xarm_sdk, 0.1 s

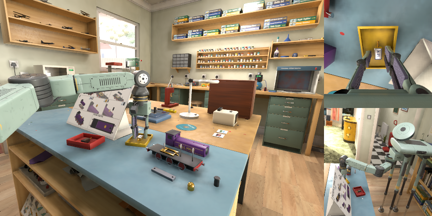R 770 155 32, 0 0 -100, -38 93 0, 35. Base. Camera 258 -315 294, 80 56 -20, 57 -82 2
arm.set_servo_cartesian([769.6, 154.7, 31.8, -179.9, 0.3, -157.7])
arm.set_gripper_position(249)
base.move(0.0, 0.0, 0.0)

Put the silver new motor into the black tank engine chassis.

arm.set_servo_cartesian([768.9, 155.4, 27.8, -180.0, 0.3, -157.7])
